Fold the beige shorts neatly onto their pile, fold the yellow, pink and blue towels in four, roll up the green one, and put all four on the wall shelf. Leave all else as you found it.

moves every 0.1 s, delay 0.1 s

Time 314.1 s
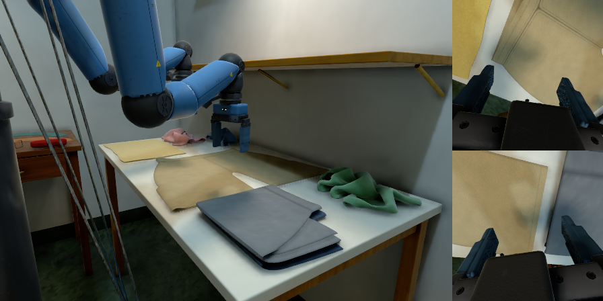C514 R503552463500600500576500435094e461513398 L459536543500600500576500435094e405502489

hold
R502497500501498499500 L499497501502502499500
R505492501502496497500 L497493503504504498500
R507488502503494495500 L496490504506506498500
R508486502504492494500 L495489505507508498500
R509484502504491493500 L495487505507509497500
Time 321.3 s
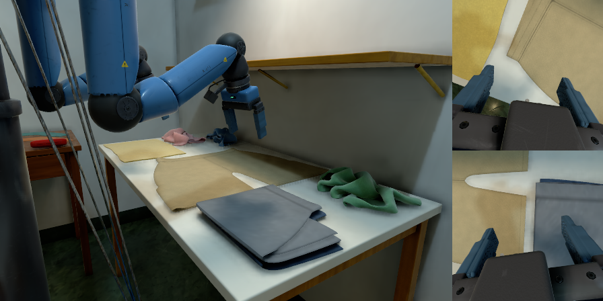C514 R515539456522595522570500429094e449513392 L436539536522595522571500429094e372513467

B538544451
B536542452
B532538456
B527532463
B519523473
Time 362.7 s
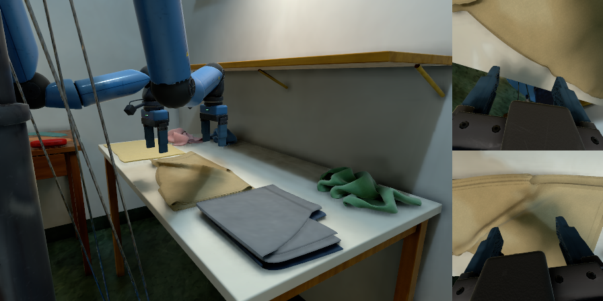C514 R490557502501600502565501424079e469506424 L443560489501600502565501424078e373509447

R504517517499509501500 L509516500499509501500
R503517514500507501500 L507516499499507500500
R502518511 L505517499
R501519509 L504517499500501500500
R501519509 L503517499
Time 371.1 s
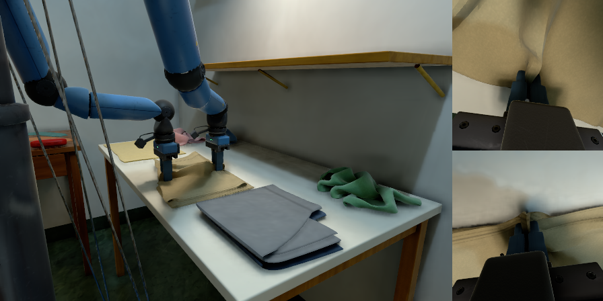C514 R492586516500600500553500416009e474497444 L450586488501600501553500415008e382507451

R500503498
hold
R500504499
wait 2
L498503500
hold
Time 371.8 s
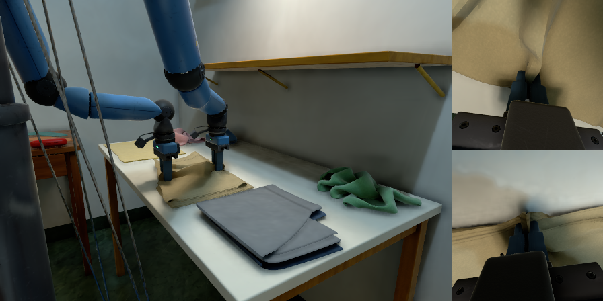C514 R492586516500600500553500416009e474497444 L450586488501600501553500415008e382507451

hold
L498504499
R500503499
hold
hold
hold
R500504499
hold
R500503499
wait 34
R500499498 L497498499
R499493498 L497493499499500501500
R499488499 L498488499
R499485499500500501500 L499485499
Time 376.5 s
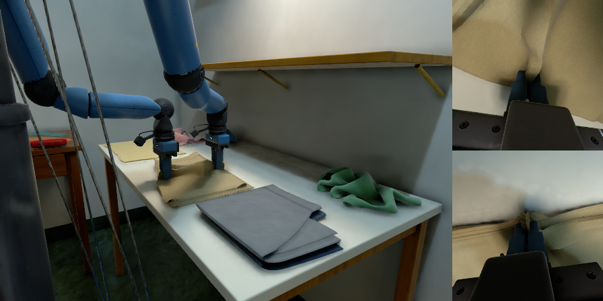C514 R492583515500600500554500416008e474498442 L449584488500600500553500415008e381508451

R499483498 L499483499
R499483499 L498483499499499501500
R499485499 L498485499
R499488500 L499488499
R500493500 L500494499
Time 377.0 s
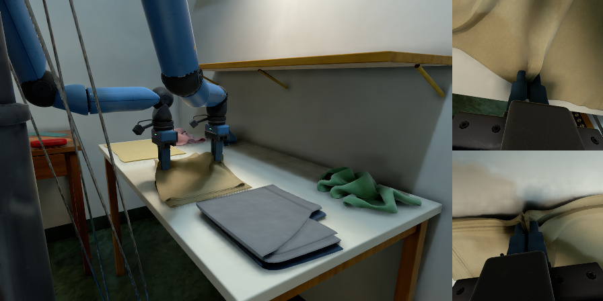C514 R492575515499600500553501415008e473500439 L448575488499600499554500416008e379508450

R500498500 L500498500
hold
hold
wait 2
R500497500 L500498500
R500490500e500491501 L500491500e499491500
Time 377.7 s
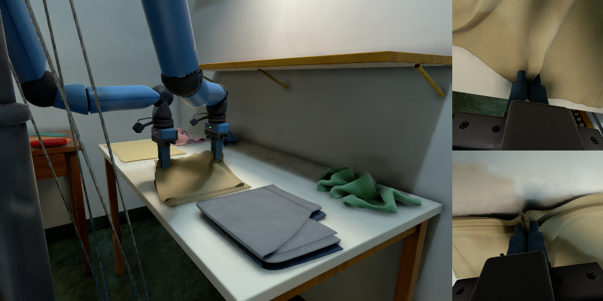C514 R491574515499600500553500415008e473500438 L448574488499600499554500416008e379508450

R500483499e500482501 L500483499e499482500
R500478500e500478501 L500478499e499478500
R499477499e500479500 L499477499e499479500
R500479500e500479501 L499480500e500479500
R500487500e500483501 L500487500e500484500
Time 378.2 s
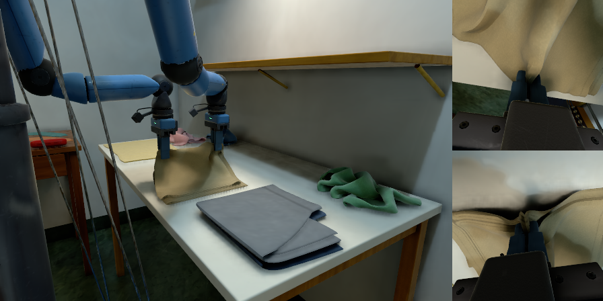C514 R491565515499600500553500415008e473492438 L448565488499600499554500416008e379499450

hold
hold
hold
hold
hold
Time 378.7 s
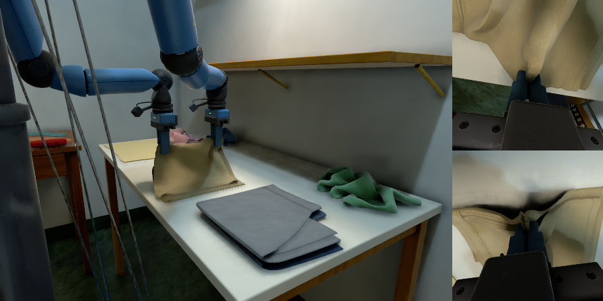C514 R492562515499600500553500415008e473488439 L449562488499600499554500416008e379495450

hold
R499496499 L499496499
R498493499 L498493499501500499500
R498492499 L498492499
R498491499501500499500 L498491499
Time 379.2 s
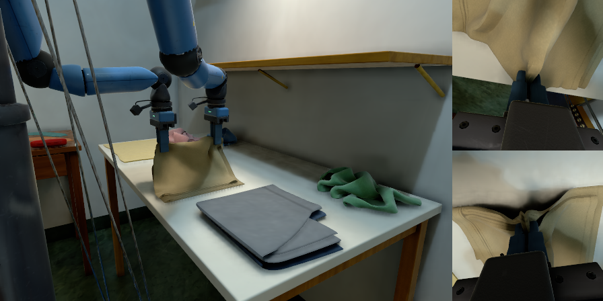C514 R491560515499600500553501416008e473488438 L448560487500600500554500416008e378496449

R498491499 L498490499501500500500
R498491499 L497490498
R498490499501500500500 L497490498501501500500
R498489499 L497490499501501500500
R498489499501500499500 L498489499501500499500
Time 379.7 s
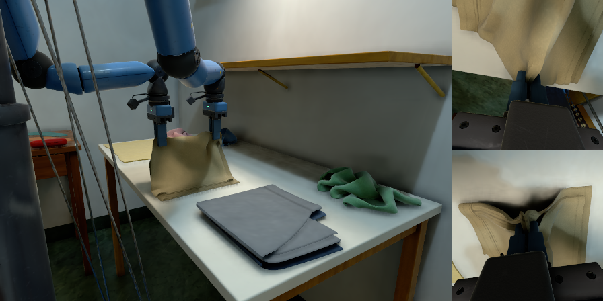C514 R490555514500600502554501416008e472489436 L447555487500600502553501415008e376496448

R497489498501500499500 L498489499501500499500
R497489498 L497489498501500500500
R498488499501500500500 L497488498502500500500
R498487499502500499500 L497487499
R498487499 L498487499501500499500
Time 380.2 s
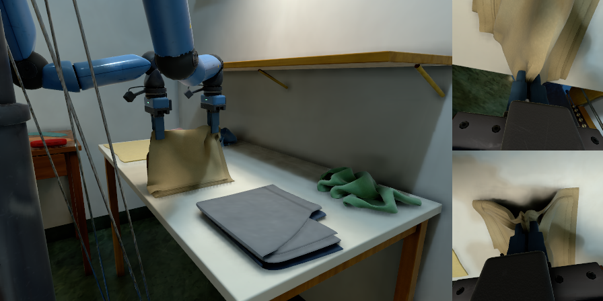C514 R489549514501600503553502415008e471490433 L446549486501600504554503416008e374496447

R497488498501500499500 L498487499501500499500
R497488498 L497487499502500499500
R498487498502501499500 L497487499503501499500
R498486499504502499500 L497487499503503500500
R498486498504503499500 L497486500503503500500
